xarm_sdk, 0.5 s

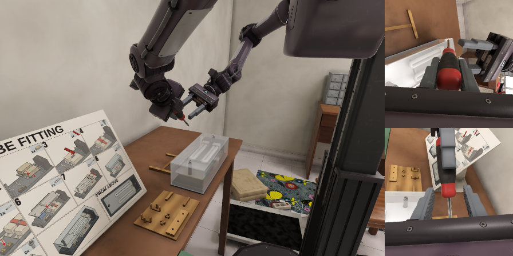R 437 21 241, 46 80 -39, 86 -29 41, 46. L 450 77 254, -1 -82 -58, -34 -54 77, 29. Base. Camera 216 727 454, 25 -90 -35, -96 -27 2
right.set_servo_cartesian([437.3, 21.1, 241.4, 133.5, -55.6, 112.2])
right.set_gripper_position(352)
left.set_servo_cartesian([450.5, 76.7, 254.0, 126.7, -15.8, -12.2])
left.set_gripper_position(226)
base.move(0.0, 0.0, 0.0)

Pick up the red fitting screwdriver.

right.set_servo_cartesian([409.9, -54.9, 254.3, 149.2, -55.9, 94.0])
left.set_servo_cartesian([435.2, 41.1, 263.8, 134.8, -8.7, -9.7])
left.set_gripper_position(153)
base.move(0.0, 0.1, 0.0)
